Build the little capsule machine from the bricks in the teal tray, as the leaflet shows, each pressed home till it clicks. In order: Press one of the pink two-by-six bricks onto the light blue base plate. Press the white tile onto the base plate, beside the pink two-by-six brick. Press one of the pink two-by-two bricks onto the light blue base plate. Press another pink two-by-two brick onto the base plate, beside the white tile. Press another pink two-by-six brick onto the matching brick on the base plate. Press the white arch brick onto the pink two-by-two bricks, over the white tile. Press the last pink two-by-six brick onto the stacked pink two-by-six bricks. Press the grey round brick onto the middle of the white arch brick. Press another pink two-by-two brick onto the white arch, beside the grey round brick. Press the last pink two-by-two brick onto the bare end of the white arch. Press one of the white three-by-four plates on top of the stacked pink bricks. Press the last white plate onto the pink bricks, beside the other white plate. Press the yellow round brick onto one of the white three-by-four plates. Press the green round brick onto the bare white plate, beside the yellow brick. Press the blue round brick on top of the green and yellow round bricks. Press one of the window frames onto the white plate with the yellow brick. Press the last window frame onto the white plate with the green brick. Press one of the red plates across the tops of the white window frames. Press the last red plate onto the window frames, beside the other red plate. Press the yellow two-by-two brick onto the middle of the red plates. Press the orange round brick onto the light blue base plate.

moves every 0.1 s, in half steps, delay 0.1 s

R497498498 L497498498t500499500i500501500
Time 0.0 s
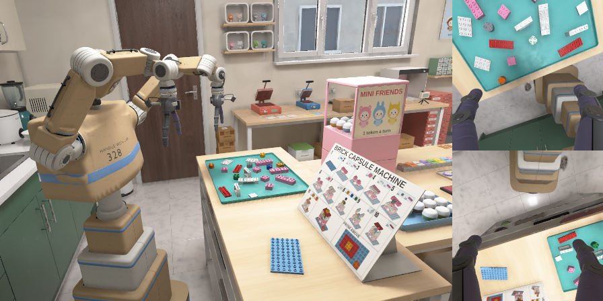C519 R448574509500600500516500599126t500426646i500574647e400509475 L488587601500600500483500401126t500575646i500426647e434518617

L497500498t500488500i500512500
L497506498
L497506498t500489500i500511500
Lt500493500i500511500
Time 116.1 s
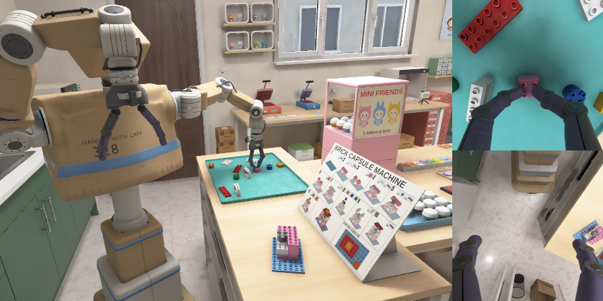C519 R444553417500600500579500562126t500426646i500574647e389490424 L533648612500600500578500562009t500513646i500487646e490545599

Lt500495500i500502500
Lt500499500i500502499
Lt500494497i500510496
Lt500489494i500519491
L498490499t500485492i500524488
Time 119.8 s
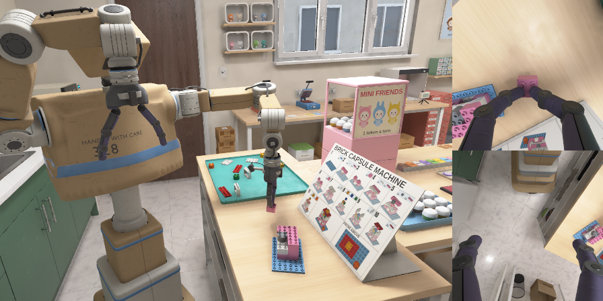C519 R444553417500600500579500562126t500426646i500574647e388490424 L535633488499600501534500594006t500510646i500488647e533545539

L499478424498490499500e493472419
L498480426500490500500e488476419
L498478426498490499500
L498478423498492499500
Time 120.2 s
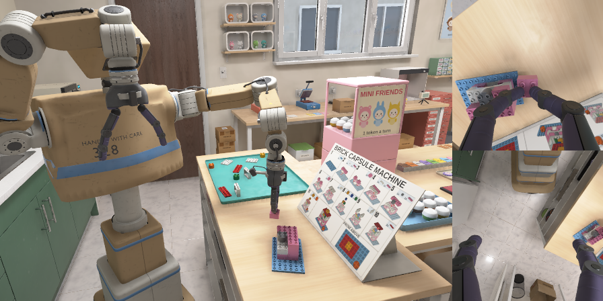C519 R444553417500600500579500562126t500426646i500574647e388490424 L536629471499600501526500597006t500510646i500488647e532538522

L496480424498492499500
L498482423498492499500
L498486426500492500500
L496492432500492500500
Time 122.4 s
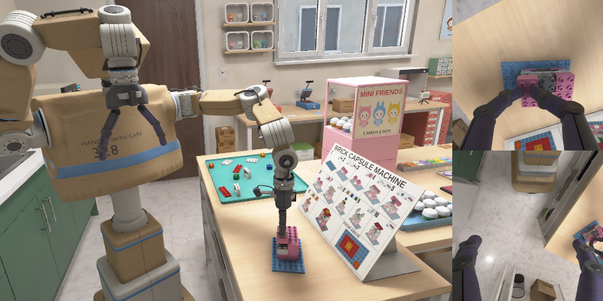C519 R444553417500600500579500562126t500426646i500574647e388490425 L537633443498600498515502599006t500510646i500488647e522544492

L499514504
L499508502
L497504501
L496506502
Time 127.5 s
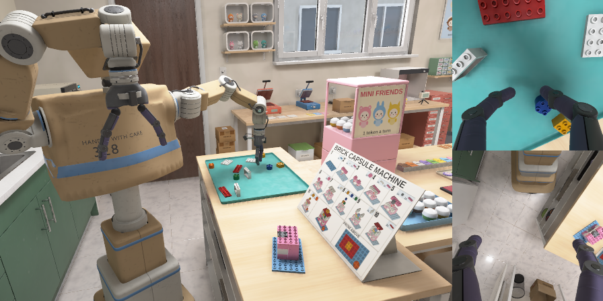C519 R444553417500600500579500562126t500426646i500574647e389490424 L538643617500600500533500594034t500526646i500475647e495544597

hold
B497501500
B489505500
B477511500
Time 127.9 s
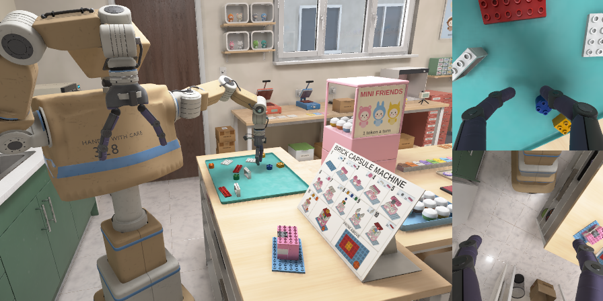C519 R444553417500600500579500562126t500426646i500574647e388490425 L538643617500600500533500594034t500526646i500475647e494544597

B467516500
B460519501
B457521501
B458521501
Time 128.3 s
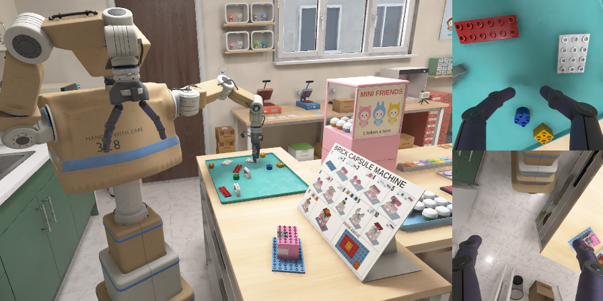C519 R440553436500600499579500562126t500426646i500574647e384490444 L533644635500600500533500594034t500526646i500475647e490544617

B462518500
B471514500
B481509501
hold
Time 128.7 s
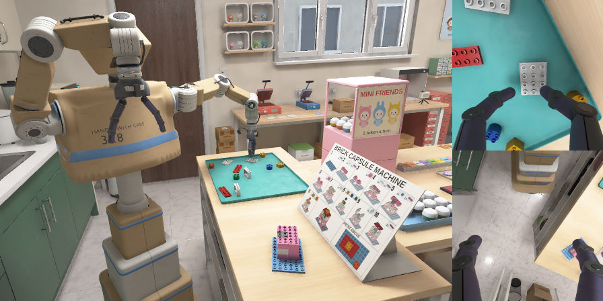C519 R437553451500600500579500562126t500426646i500574647e381490456 L530644650500600500533500594034t500526646i500475647e487544629

hold
hold
hold
hold
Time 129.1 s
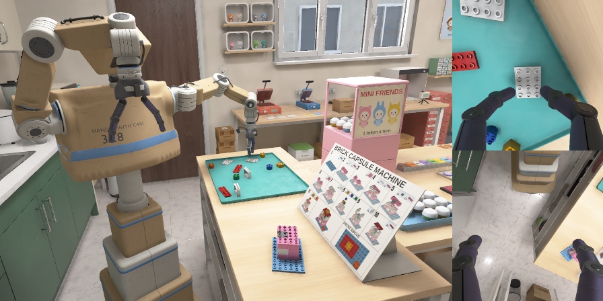C519 R436553451500600500578500562126t500426646i500574647e381490458 L530643651500600500533500594034t500526646i500475647e486544631

hold
hold
hold
L499510497
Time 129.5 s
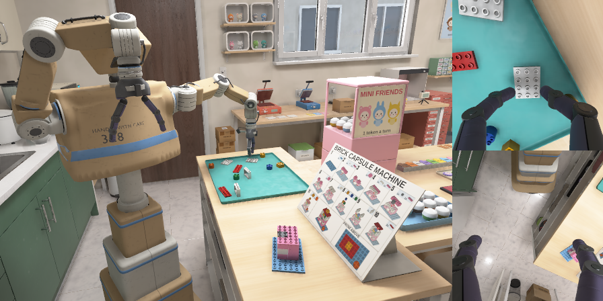C519 R436553452500600500578500562126t500426646i500574647e381490458 L530644652500600500533500594034t500526646i500475647e487544631

L501524496
L501526496501502498500
R496498502 L499522497t500494500i500505500
L497514498
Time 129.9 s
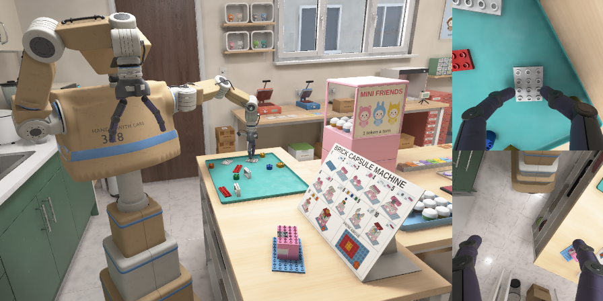C519 R437553452500600500578500562126t500426646i500574647e381490458 L530649651500600500534500594034t500525646i500475647e488547630

L498508499t500494500i500505500
Lt500494500i500505500
Lt500494500i500505500
Lt500498499i500501499
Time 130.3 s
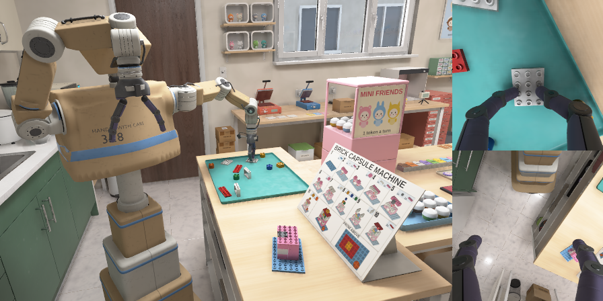C519 R436553452500600500578500562126t500426646i500574647e381490458 L531651650500600500534500594022t500519646i500480647e489548630

L496498499t500493497i500510496
Lt500488495i500518493
Lt500491496i500514495
L496494499t500493497i500511496
L497484498
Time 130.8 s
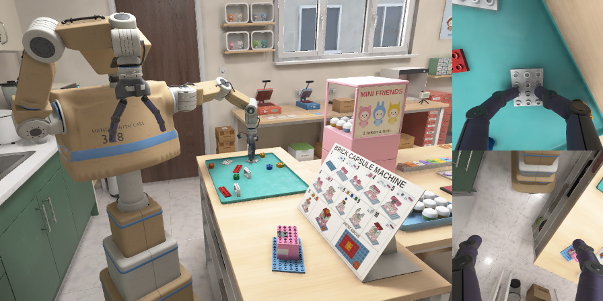C519 R437553452500600500578500562126t500426646i500574647e381490458 L530651650500600500534500594021t500518646i500480647e489548630

L501472491
L512468465
L523470438500498500500
L531478424t500491497i500513496
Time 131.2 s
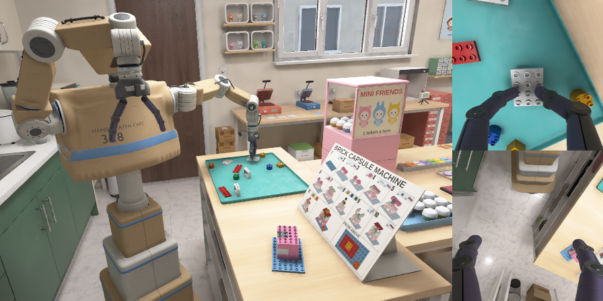C519 R436553452500600500578500562126t500426646i500574647e381490458 L534645643500600501533499594021t500518646i500480647e489544630

L534486416499498502500t500490496i500516494
L536488413499498502500t500491497i500513496
L535488415498496499500t500493497i500511496e533516477
L534488416498496499500
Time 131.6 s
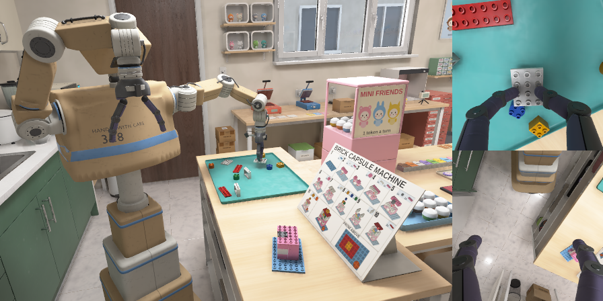C519 R437553452500600500578500562126t500426646i500574647e381490458 L541643627500600501532499595021t500518646i500480647e493544627

L537488416
L535490415500498500500t500493498
L534490416500496500500
L531488414
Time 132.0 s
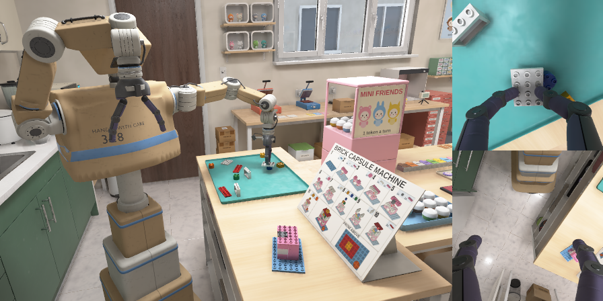C519 R437553452500600500578500562126t500426646i500574647e381490458 L549641609500600501530499595021t500518646i500480647e501547621

L528488415500496500500
L526486411
L520486412500496500500
L515488408
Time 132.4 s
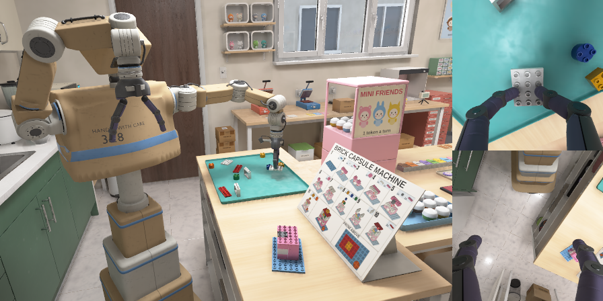C519 R437553452500600500578500562126t500426646i500574647e381490458 L557639587500600501527499596021t500518646i500480646e513550609

L509488406498496499500
L502488409
L495486409500498500500
L490488410500496500500
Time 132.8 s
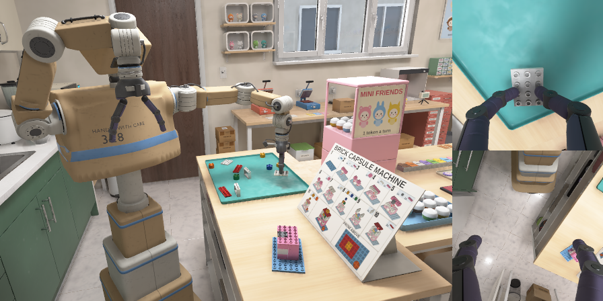C519 R437553452500600500578500562126t500426646i500574647e381490458 L558637566500600501524499597021t500518646i500480646e519551598

L485488409e526496442
L478488412500496500500e520484443
L474486411e521484439
L468488412500496500500e516480438
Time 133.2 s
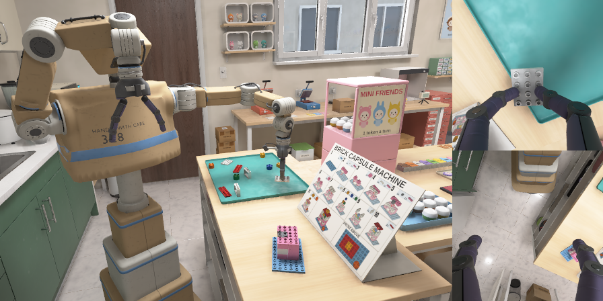C519 R437553452500600500578500562126t500426646i500574647e381490458 L556635549500600501522499598021t500518646i500480646e523550589

L465488414e510476436
L464486412497498501500e510472436
L463488416497496501500e505474433
L463488416
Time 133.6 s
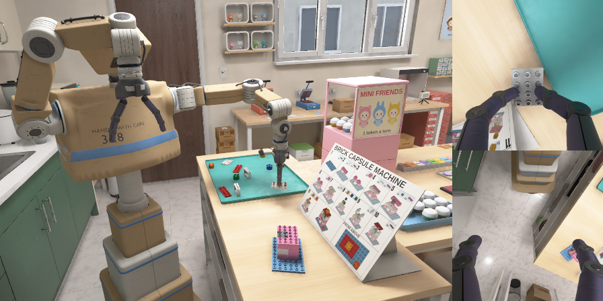C519 R437553452500600500578500562126t500426646i500574647e381490458 L548633527500600500519500598021t500518646i500480646e526543572

L462488415500498500500e499486424
L463488416500498500500e494486421
L465486414500496500500
L463488416
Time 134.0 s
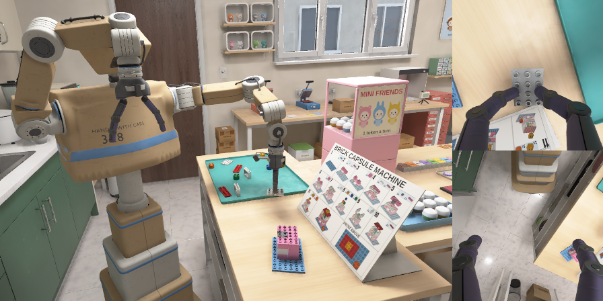C519 R437553452500600500578500562126t500426646i500574647e381490458 L541631508500600501517499599021t500518646i500480646e525541555

L466490423
L475490441497498501500
L481492465
L490494483
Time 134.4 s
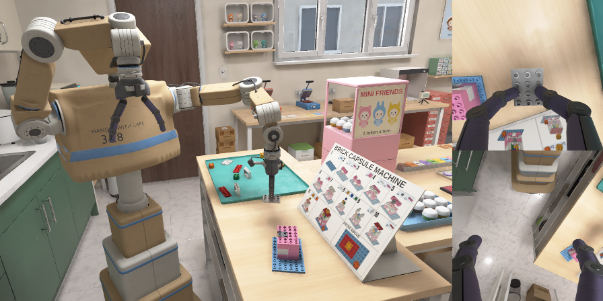C519 R436553452500600500578500562126t500426646i500574647e381490458 L536630496500600500515500599021t500518646i500480646e522541545

L495496497
hold
hold
hold
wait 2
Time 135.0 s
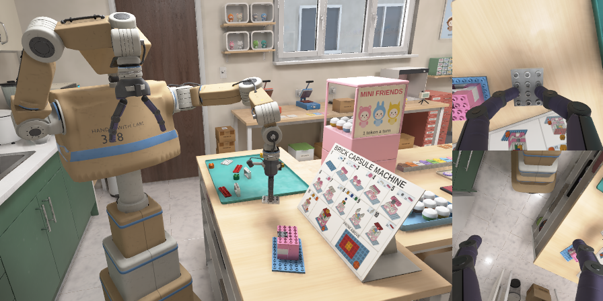C519 R437553452500600500578500562126t500426646i500574647e381490458 L535630495500600500516500599021t500518646i500480646e522541543

L498496503
L497496505501500498500
hold
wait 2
B502499500
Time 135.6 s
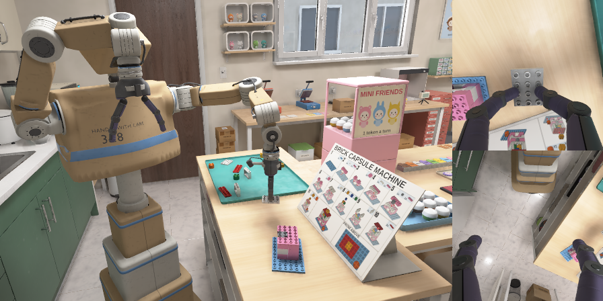C519 R437553452500600500578500562126t500426646i500574647e381490458 L535630495500600500516500599021t500518646i500480646e522541543

B508496500
L497496498 B516492501
B523488501
B530484500
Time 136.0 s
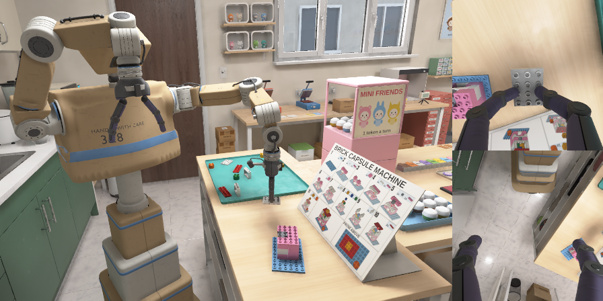C519 R437553449500600500578500562126t500426646i500574647e382490454 L536629492500600500515500599021t500518646i500480646e523541539

B535482500
B538481501
B538480501
B536481501
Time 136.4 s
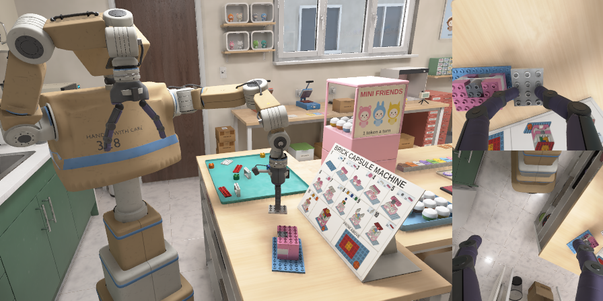C519 R441553431500600500578500562126t500426646i500574647e385490438 L539630475500600500515500599021t500518646i500480646e526541523

B532483501
B528486501
B521490500
B512493500
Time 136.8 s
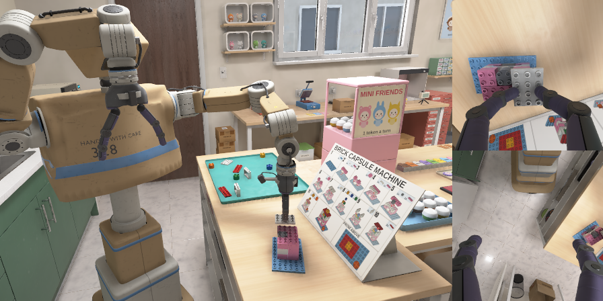C519 R444553416500600500578500562126t500426646i500574647e388490423 L542630460500600500515500599021t500518646i500480646e529541509

hold
hold
hold
hold
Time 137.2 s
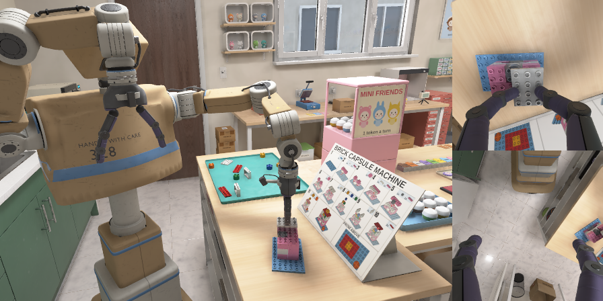C519 R444553413500600500578500563126t500426646i500574647e389490419 L543629457500600500515500599021t500518646i500480646e529540505

hold
hold
hold
hold
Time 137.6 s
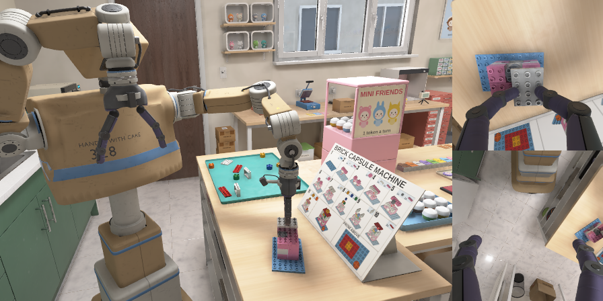C519 R444553413500600500578500562126t500426646i500574647e389490419 L543630456500600500515500599021t500518646i500480646e529541505

L497504501
L497512498
L498512496
L497508498500502500500
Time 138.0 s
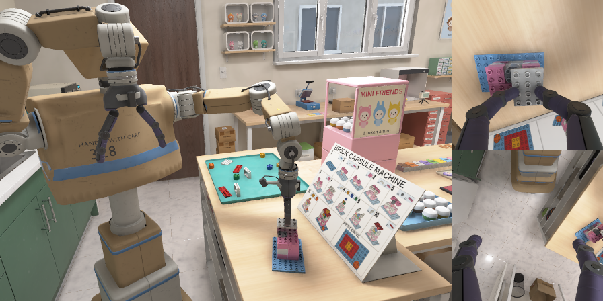C519 R444553413500600500578500562126t500426646i500574647e389490419 L543631456500600500515500599021t500518646i500480646e529542504

L497504501
hold
hold
hold
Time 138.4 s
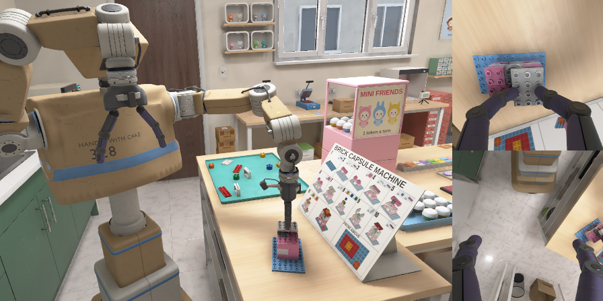C519 R444553413500600500578500562126t500426646i500574647e389490419 L543633456500600500516500599021t500518646i500480646e529543504

hold
hold
L496496499
hold
hold
L497496501
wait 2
L498500503
L499506504
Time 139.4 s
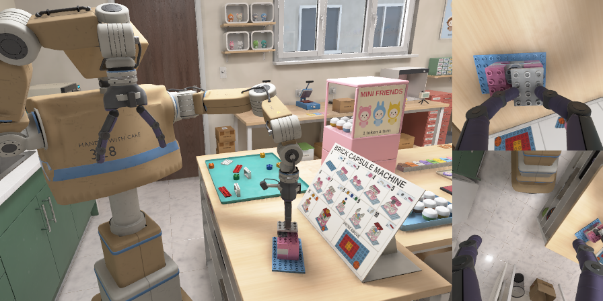C519 R444553413500600500578500563126t500426646i500574647e389490419 L543633456500600500516500599021t500518646i500480646e529543503

L498506503
L496502502
L496502502
L497504501
